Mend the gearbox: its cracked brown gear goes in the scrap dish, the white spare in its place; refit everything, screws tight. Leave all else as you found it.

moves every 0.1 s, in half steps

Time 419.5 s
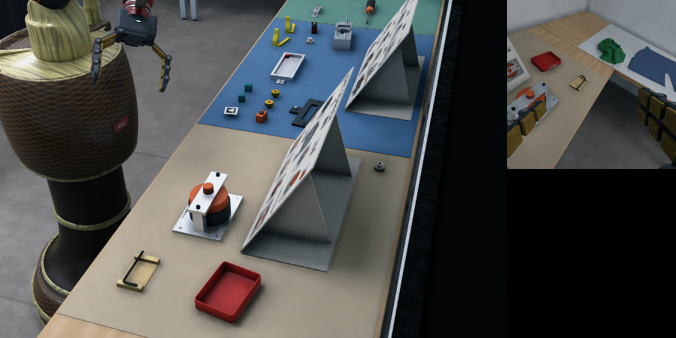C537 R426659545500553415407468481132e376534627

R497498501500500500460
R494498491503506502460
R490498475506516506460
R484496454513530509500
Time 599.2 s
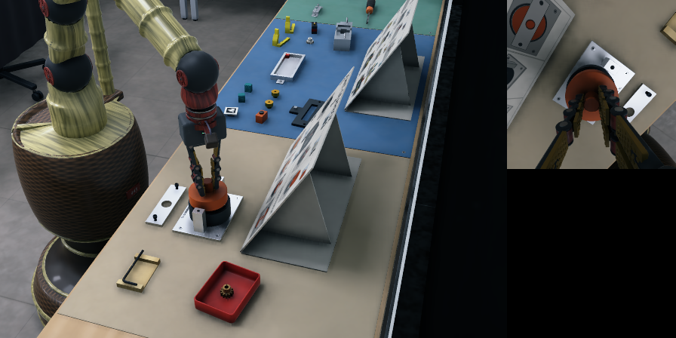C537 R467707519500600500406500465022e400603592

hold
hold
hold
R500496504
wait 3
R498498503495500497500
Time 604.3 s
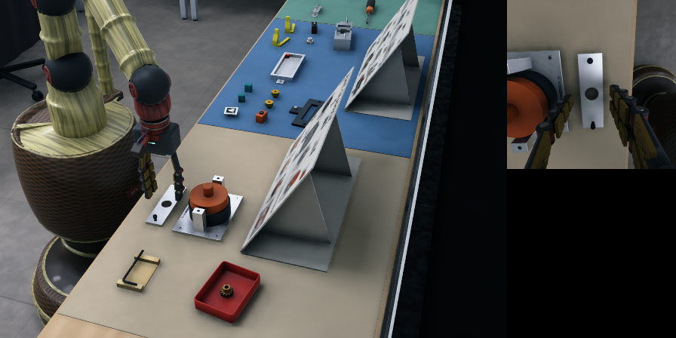C537 R441719527500600500404500529059e386597600

hold
hold
R498506503
R498516503
R498526503
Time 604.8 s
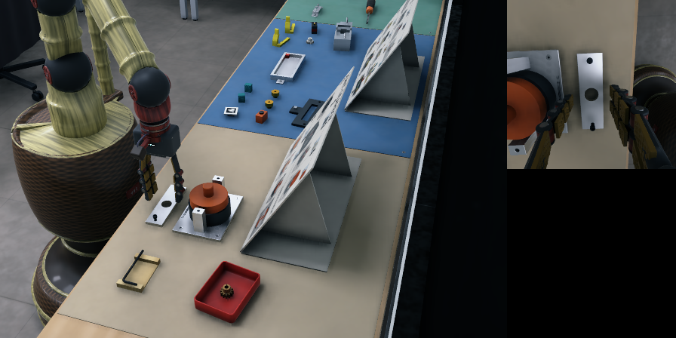C537 R441721527500600500404500529059e387597599

R498526503
R498522503
R499514502498500499473
R499506502
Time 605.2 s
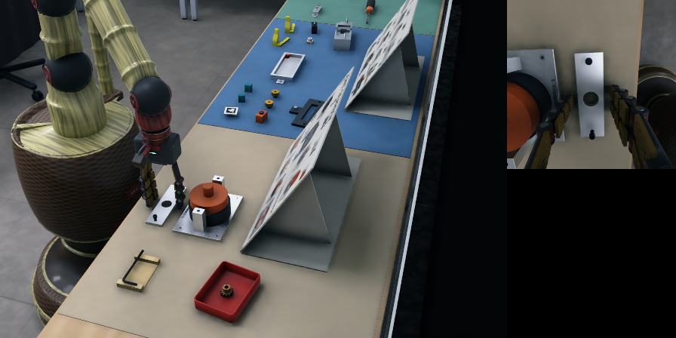C537 R441726527500600500404500529059e388599598

hold
R499496502500500500500
hold
hold
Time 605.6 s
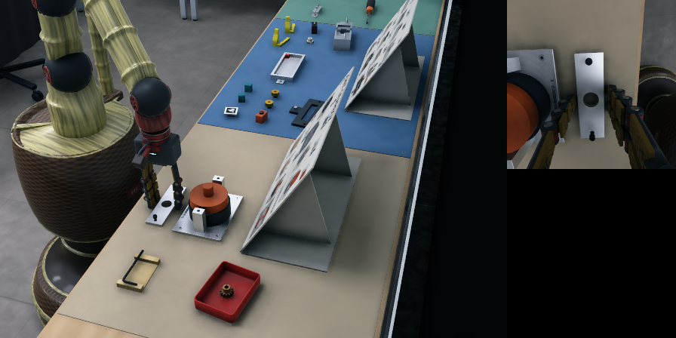C537 R441726527500600500404500529047e388599598

hold
hold
hold
hold
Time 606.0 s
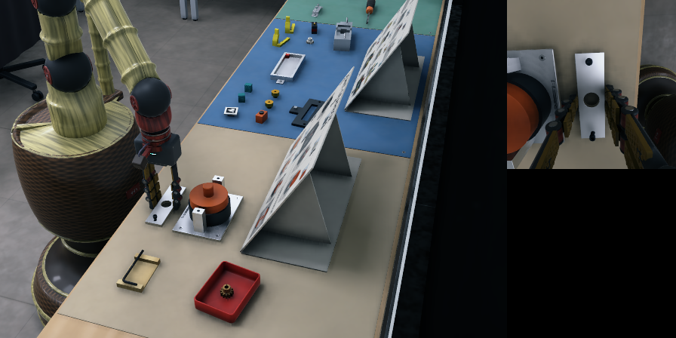C537 R441726527500600500404500529042e388599598

hold
hold
R499492502
R499484502
R499470502
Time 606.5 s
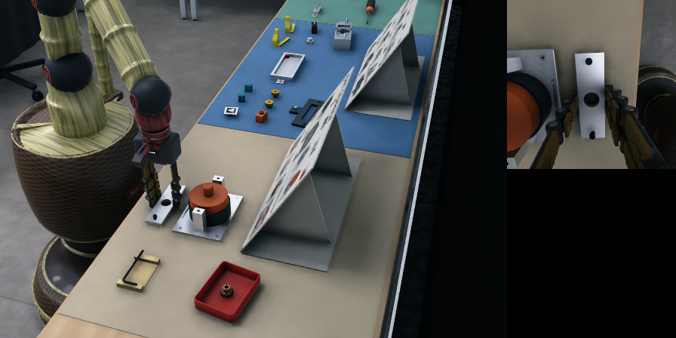C537 R441725527500600500404500529041e388599598

R501454503
R502430501
R506410499
R520398494
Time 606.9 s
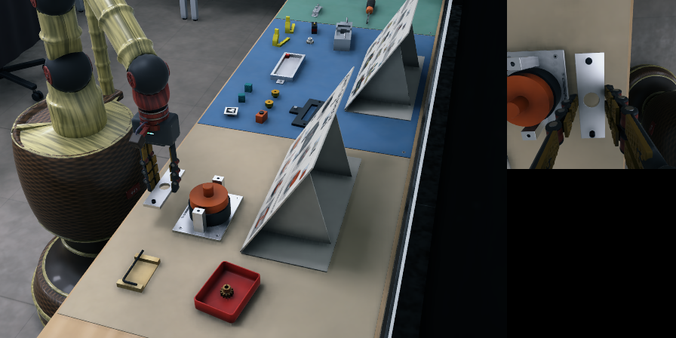C537 R441710527500600499404501529041e385595602

R538404489
R568432480
R592464472
R601488470
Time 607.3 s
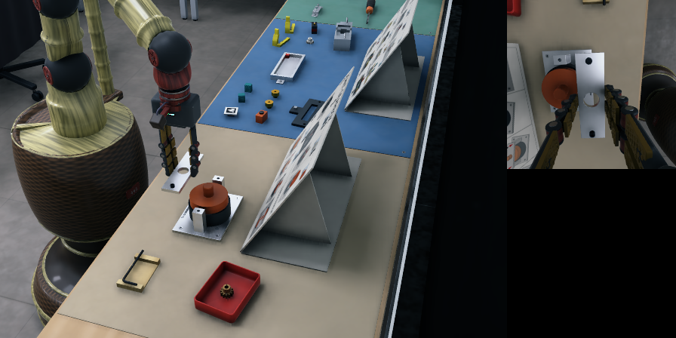C537 R457698522499600500404499529041e390596600

R588498474
R558510485
R528520494
R507516500
